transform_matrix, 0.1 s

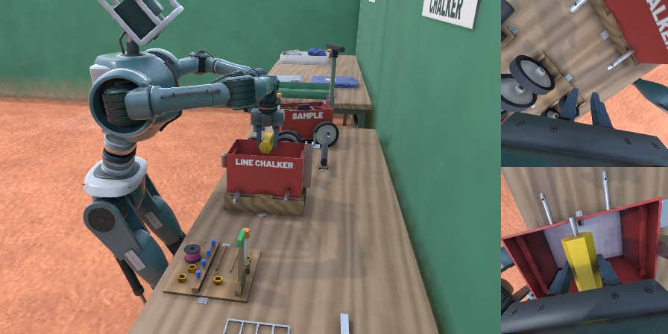R 448 74 965, 1 2 -100, 98 -18 0, 45. L 422 325 942, 5 -9 -100, -87 -50 0, 24. Base. Camera 388 -1329 1459, 0 92 -38, 100 0 0
right matrix: 0.177 0.984 0.008 0.448 0.984 -0.178 0.016 0.074 0.017 0.005 -1.000 0.965; gripper: 0.045
left matrix: 0.494 -0.868 0.048 0.422 -0.864 -0.496 -0.086 0.325 0.098 0.001 -0.995 0.942; gripper: 0.024
base: 0.000 0.000 0.000

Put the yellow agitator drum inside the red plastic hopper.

right matrix: 0.178 0.984 -0.013 0.448 0.984 -0.178 0.008 0.070 0.005 -0.014 -1.000 0.961; gripper: 0.036
left matrix: 0.494 -0.868 0.048 0.422 -0.864 -0.496 -0.085 0.325 0.098 0.000 -0.995 0.942
